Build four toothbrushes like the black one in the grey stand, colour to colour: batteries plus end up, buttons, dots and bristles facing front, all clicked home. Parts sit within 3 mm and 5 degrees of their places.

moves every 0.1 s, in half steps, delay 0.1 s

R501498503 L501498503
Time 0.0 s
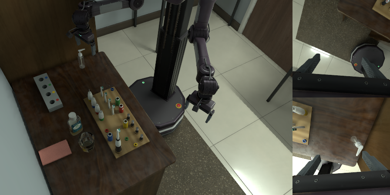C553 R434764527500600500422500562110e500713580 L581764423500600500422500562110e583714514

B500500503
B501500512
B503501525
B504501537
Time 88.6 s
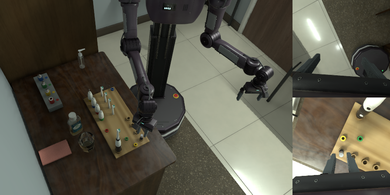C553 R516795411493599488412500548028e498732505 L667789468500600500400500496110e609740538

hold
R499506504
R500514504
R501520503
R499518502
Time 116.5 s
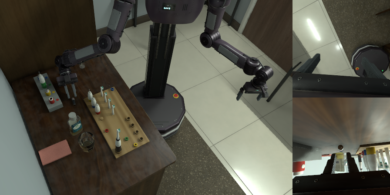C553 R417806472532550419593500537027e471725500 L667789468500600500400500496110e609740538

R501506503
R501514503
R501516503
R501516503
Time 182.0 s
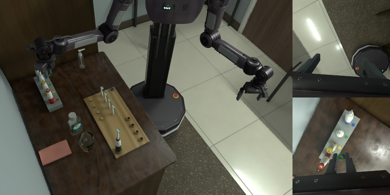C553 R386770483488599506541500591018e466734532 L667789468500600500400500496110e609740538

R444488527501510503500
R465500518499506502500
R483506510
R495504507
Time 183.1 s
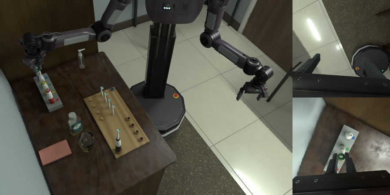C553 R374769488488599507548500588018e458730529 L667789468500600500400500496110e609740538

hold
hold
R501508503
R501520503
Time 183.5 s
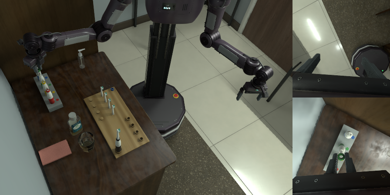C553 R375769488488599507548500588018e458731529 L667789468500600500400500496110e609740538

R502526501
R502526501
R501516503
R503508503
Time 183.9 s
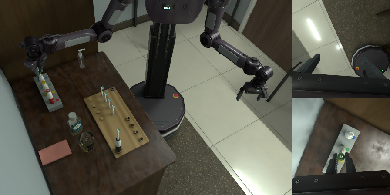C553 R374775488488599507548500588018e459731529 L667789468500600500400500496110e609740538

R503504503
R502504501
R502504501
R502504501
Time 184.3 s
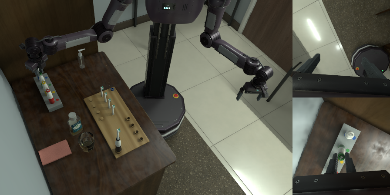C553 R375777489488599507548500588018e460731529 L667789468500600500400500496110e609740538

hold
hold
hold
R501502503
R501504503
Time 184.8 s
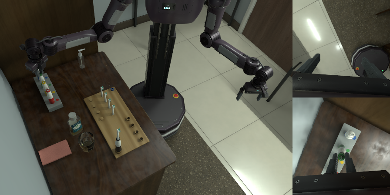C553 R375777488488599507548500588018e460731529 L667789468500600500400500496110e609740538

R501504503
R501504503500500500515
R504502501500500500512
R504498501
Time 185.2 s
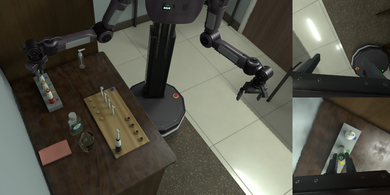C553 R374779489488599507548500588018e460731529 L667789468500600500400500496110e609740538

hold
hold
hold
hold
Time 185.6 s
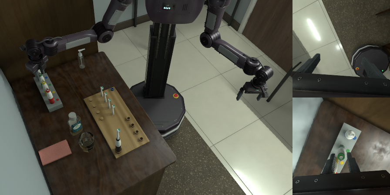C553 R375779488488599507548500588030e460731529 L667789468500600500400500496110e609740538

R512490496
R528482490
R552478488501496503500
R575480491504490506500
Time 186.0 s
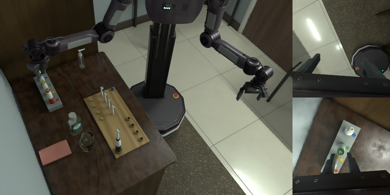C553 R379777487487599507547500588030e461732529 L667789468500600500400500496110e609740538

R597494506506482511500
R611512525507476516500
R614526537506470517500
R614532539506466517500
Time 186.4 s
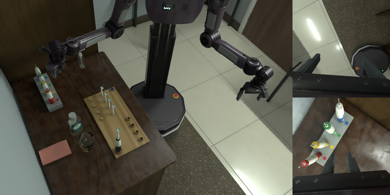C553 R400777489476597508533500594030e474737544 L667789468500600500400500496110e609740538

R613536534503464514500
R614538526502462507500
R618540517500460500500
R622540508500460494500
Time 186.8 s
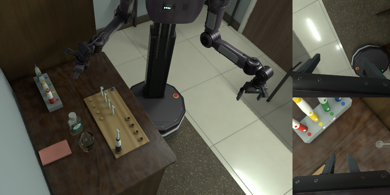C553 R425785496466594502506500600030e487732571 L667789469500600500400500496110e610740538

R624540497501462487500
R622540490502466484500
R617538486503470482500e509490514
R609536485503474482500e507496505
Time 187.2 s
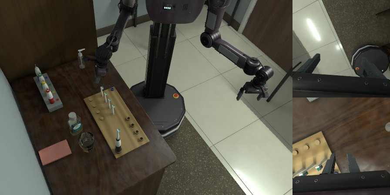C553 R453794495475597495478499598030e492726582 L667789469500600500400500496110e610740538

R591534489504480484500e503502497
R568530492503486488500e500506494
R540524497501492492500e503506493
R518520498501496496500e507506492
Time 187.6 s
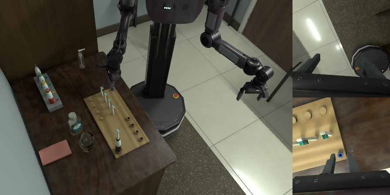C553 R471801493486599495465500594030e491725583 L667789468500600500400500496110e610740538

R506510500501498498500e507504492
R502504501
hold
hold
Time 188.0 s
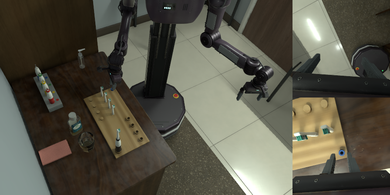C553 R472803492487599495464500593030e492726582 L667789468500600500400500496110e610740538

hold
hold
R497500503
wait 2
R497500501
hold
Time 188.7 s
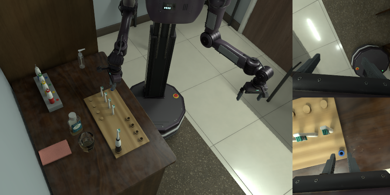C553 R472803493487599495464500593030e493726582 L667789469500600500400500496110e610740538

hold
R499508502
R499520502
R499526502
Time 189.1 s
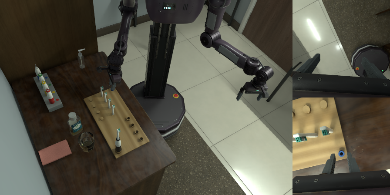C553 R472804493487599495464500593030e493726581 L667789468500600500400500496110e610740538

R499526502
R499520502
R497512501500500500478
hold
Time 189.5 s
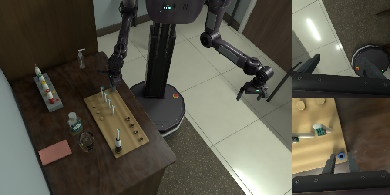C553 R472809492487599495464500593030e493727580 L667789468500600500400500496110e610740538

R499500502
hold
hold
hold
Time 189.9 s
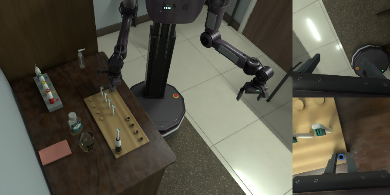C553 R472810493487599496464499593019e493727580 L667789468500600500400500496110e610740538

R499498502
R497486501
R493470502497502501500
R468452505498506506500
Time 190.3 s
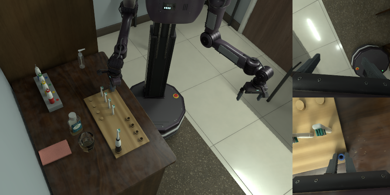C553 R472809492487599495464500593018e493727580 L667789468500600500400500496110e610740538

R439438506497512507500
R410438509496518511500
R390448512496524516500
R380456510498526516500
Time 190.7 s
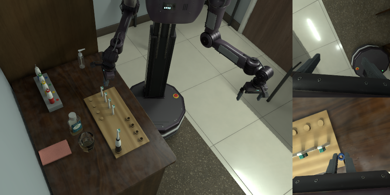C553 R459797494481598494472500596018e495726582 L667789469500600500400500496110e610740538

R377458511498528516500
R376460513499532514500
R376460515499532513500
R380462515500532506500
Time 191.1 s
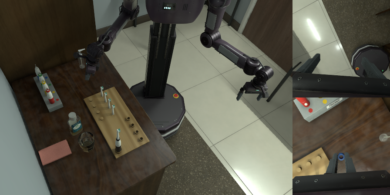C553 R433787496469595498494500600017e494730575 L667789468500600500400500496110e610740538

R380462515500534500500
R383462514500534496500
R383460514499532491500
R385462513496530488500
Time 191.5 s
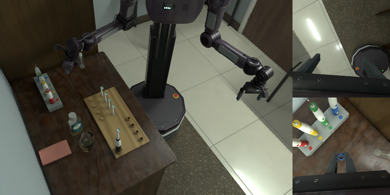C553 R407779498469595506519500598018e486737559 L667789468500600500400500496110e610740538

R387462513495528485500
R392464511494526487500
R401466510494520489500
R419474509495516491500
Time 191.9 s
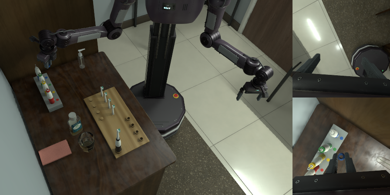C553 R382771500481598508539500592018e469736540 L667789468500600500400500496110e609740538

R439484508498510495500
R461496506499506497500
R480504503
R495504502500502500500
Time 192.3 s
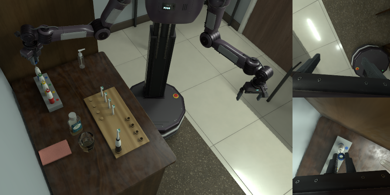C553 R367768502488599507547500588018e456729532 L666789468500600500400500496110e609740538

R501500503
hold
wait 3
R504498501
hold
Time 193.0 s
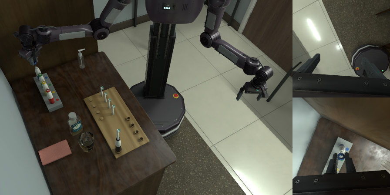C553 R366769502488599507548500588018e455729532 L667789468500600500400500496110e610740538

hold
hold
R503510503
R501522503
R502526501
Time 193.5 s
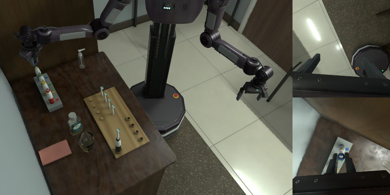C553 R366771502488599507548499588018e456729532 L667789468500600500400500496110e610740538

R502524501
R501516503
R503508503
R504506501
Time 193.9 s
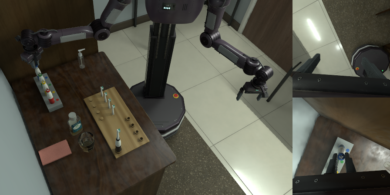C553 R366776502488599507548499588018e456730531 L667789468500600500400500496110e610740538

R501504503
R501504503
R502502501
R502500501
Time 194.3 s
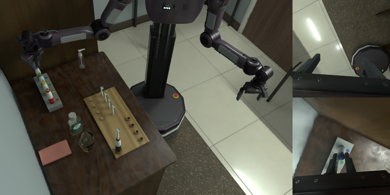C553 R366777502488599507548499588018e457730531 L667789468500600500400500496110e610740538

hold
R501498503
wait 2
R501502503
R501504503
R502504501
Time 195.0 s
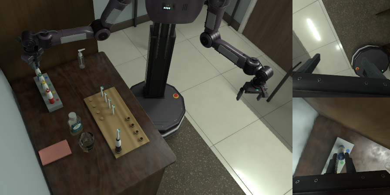C553 R366778502488599507548499588018e457730531 L667789468500600500400500496110e610740538

R502504501500500500514
R504502501500500500512
R503500503
hold
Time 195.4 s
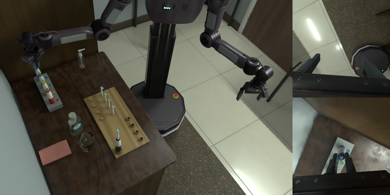C553 R366779502488599507548500588018e457730531 L667789468500600500400500496110e610740538

hold
hold
R504496501
R512490496
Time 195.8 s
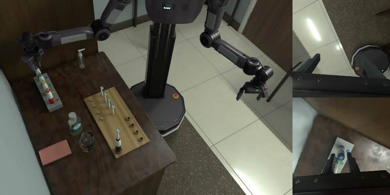C553 R366779502488599507548499588030e457730531 L667789468500600500400500496110e610740538

R526484489
R550480481500494500500
R578482477500488500500
R601492480501482503500
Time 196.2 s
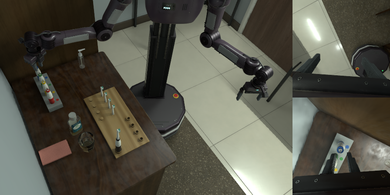C553 R372776499488599507547499588030e460732532 L667789468500600500400500496110e610740538

R615504481501476503500
R620510481501470503500
R620512479500466504500
R619512476500462504500
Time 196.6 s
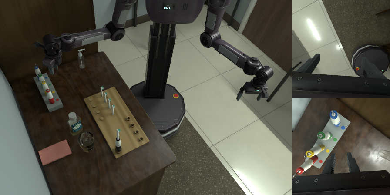C553 R396776494484599505530500595030e477738542 L667789468500600500400500496110e610740538

R617512471500460504496e567500554
R614512463500460504500e549492556
R614514457500460504500e525486557
R611514449499460504506
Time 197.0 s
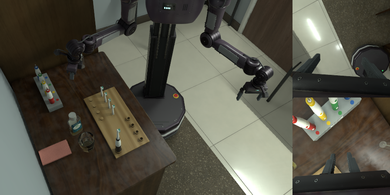C553 R422779488479598501501500600030e492738555 L667789469500600500400500496110e610740538

R606512443499460504500
R604512438499460504500
R601512435499464504500
R595512434497468503500
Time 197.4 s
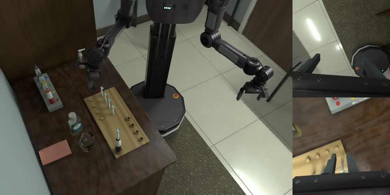C553 R446782476476597493471499596026e487734565 L667789469500600500400500496110e610740538

R586512441497474501500
R570514453499480502500
R553516463499486502500
R530516478498492499500
